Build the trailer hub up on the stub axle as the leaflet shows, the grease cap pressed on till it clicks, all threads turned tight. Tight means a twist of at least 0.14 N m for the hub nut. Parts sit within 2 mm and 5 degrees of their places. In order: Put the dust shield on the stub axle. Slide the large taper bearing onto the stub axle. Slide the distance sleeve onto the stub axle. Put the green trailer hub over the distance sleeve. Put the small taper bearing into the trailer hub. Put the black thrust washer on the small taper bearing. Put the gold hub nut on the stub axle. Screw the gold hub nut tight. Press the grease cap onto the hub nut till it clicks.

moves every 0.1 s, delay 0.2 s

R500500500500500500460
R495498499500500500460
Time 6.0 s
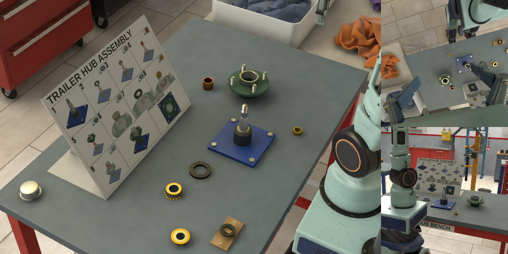C543 R585673538500600500448500415138e598613451

R487495498500500500460
R476502497500500500460
R466516496500500500460
R460527495
R458531494
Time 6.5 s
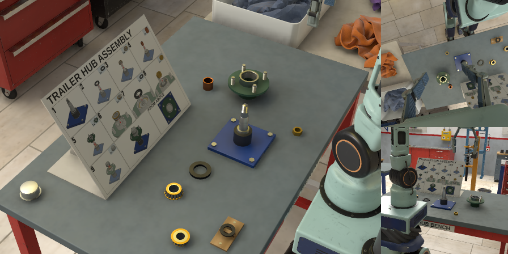C543 R577673537500600500448500415092e597613452

R458533494
R457533494
R458533494
R458533493
R460534491
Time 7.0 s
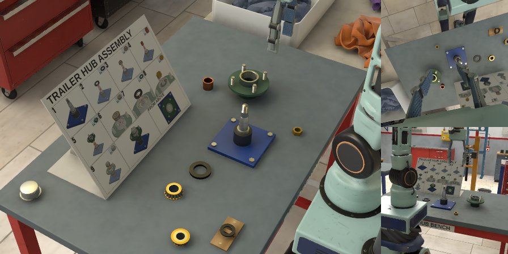C543 R554691534501600500448500415074e594613455

R462534487
R465535483
R467535478
R470535474
R473535471
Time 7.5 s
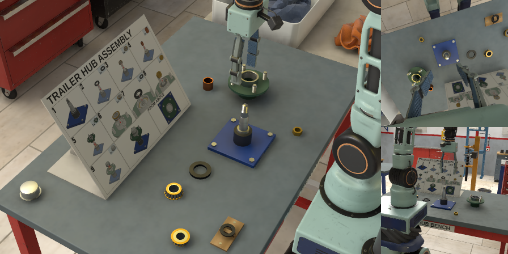C543 R533710527501600500448500415074e586614462

R475536469
R475536468
R475536469
R475536470
R477535472
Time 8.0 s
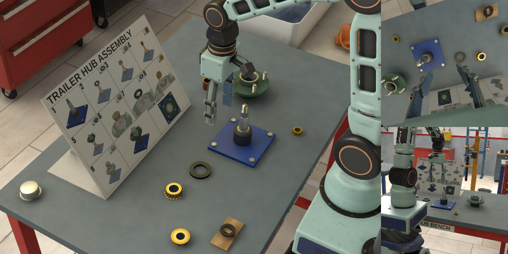C543 R518730511501600500448501415074e579615465

R481532476
R486528482
R492523490
R497515496
R499505499
